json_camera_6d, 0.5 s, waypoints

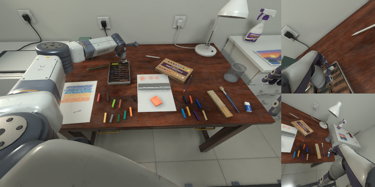R 337 0 313, 0 63 78, 47 -69 55, 96, tips 15 -12 123, 21 106 124, 4 106 125, -13 107 122, -28 104 102. L -118 -234 873, 1 63 78, 9 77 -63, 0, tips 18 -35 106, 19 -55 108, 7 -44 66, -10 -41 60, -21 -41 54. Base. Camera 1325, 0 -63 -78
{"right": {"position": [0.337, 0.000, 0.313], "rotation": [-0.880, -0.369, 0.297, 0.474, -0.686, 0.552], "gripper": 0.096, "thumb": [0.015, -0.012, 0.123], "index": [0.021, 0.106, 0.124], "middle": [0.004, 0.106, 0.125], "ring": [-0.013, 0.107, 0.122], "little": [-0.028, 0.104, 0.102]}, "left": {"position": [-0.118, -0.234, 0.873], "rotation": [0.996, -0.074, 0.046, 0.087, 0.774, -0.628], "gripper": 0.000, "thumb": [0.018, -0.035, 0.106], "index": [0.019, -0.055, 0.108], "middle": [0.007, -0.044, 0.066], "ring": [-0.010, -0.041, 0.060], "little": [-0.021, -0.041, 0.054]}, "base": [0.000, 0.000, 0.000]}

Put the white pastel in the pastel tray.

{"right": {"position": [0.337, 0.000, 0.313], "rotation": [-0.880, -0.370, 0.297, 0.474, -0.686, 0.552], "gripper": 0.096, "thumb": [0.015, -0.012, 0.123], "index": [0.021, 0.106, 0.124], "middle": [0.004, 0.106, 0.125], "ring": [-0.013, 0.107, 0.122], "little": [-0.028, 0.104, 0.102]}, "left": {"position": [-0.122, -0.228, 0.889], "rotation": [0.993, -0.096, 0.070, 0.119, 0.774, -0.622], "gripper": 0.000, "thumb": [0.017, -0.038, 0.105], "index": [0.020, -0.052, 0.106], "middle": [0.007, -0.044, 0.066], "ring": [-0.010, -0.040, 0.060], "little": [-0.021, -0.040, 0.054]}, "base": [0.000, 0.000, 0.000]}
